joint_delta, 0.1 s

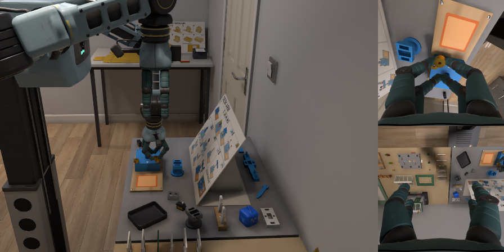R joints 1 96 18 128 -73 101 130, 343 -337 1292, 0 0 -100, 0 100 0, 112, tips 19 -66 131, 19 66 131, -19 66 131, -19 -66 131. L joints 62 26 -115 100 -125 71 -79, 318 110 898, -1 16 -99, -98 -22 -2, 15, tips 19 13 130, 19 -18 130, -19 -5 130, -19 6 130. Torso joints 919. Base. Camera 361 -1054 1572, 7 90 -43, 100 -7 2

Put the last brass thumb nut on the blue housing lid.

R500501500500499500500500t500500500i500500500m500500500r500500500 L478681514648472509749486t500487495i500521491m500517490r500482490 B500500500
